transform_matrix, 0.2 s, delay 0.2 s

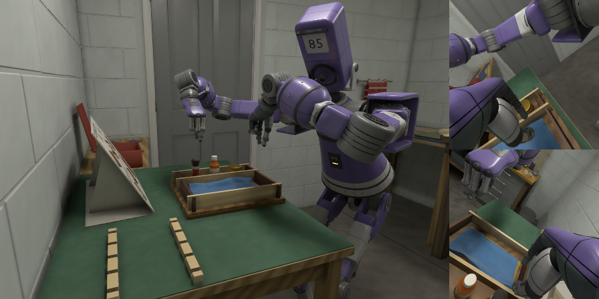R 493 -268 208, 0 0 -100, 29 96 0, 17, tips 15 24 124, 15 69 126, 6 43 74, -10 40 66. L 344 -101 200, -1 -2 -100, 29 96 -2, 8, tips 15 -30 124, 16 -63 125, 6 -44 74, -10 -40 66. Base. Camera 1016 556 395, -60 -77 -23, -79 61 1
right matrix: -0.956 0.293 0.002 0.493 0.293 0.956 0.001 -0.268 -0.001 0.002 -1.000 0.208; gripper: 0.017; thumb: 0.015 0.024 0.124; index: 0.015 0.069 0.126; middle: 0.006 0.043 0.074; ring: -0.010 0.040 0.066
left matrix: -0.956 0.293 -0.006 0.344 0.293 0.956 -0.017 -0.101 0.001 -0.018 -1.000 0.200; gripper: 0.008; thumb: 0.015 -0.030 0.124; index: 0.016 -0.063 0.125; middle: 0.006 -0.044 0.074; ring: -0.010 -0.040 0.066
base: 0.000 0.000 0.000

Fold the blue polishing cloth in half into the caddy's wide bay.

right matrix: -0.956 0.293 0.002 0.493 0.293 0.956 0.001 -0.268 -0.002 0.001 -1.000 0.208; gripper: 0.018; thumb: 0.015 0.024 0.125; index: 0.015 0.070 0.126
left matrix: -0.957 0.291 -0.005 0.338 0.291 0.957 0.001 -0.095 0.005 -0.001 -1.000 0.207; thumb: 0.015 -0.030 0.125; middle: 0.006 -0.044 0.075
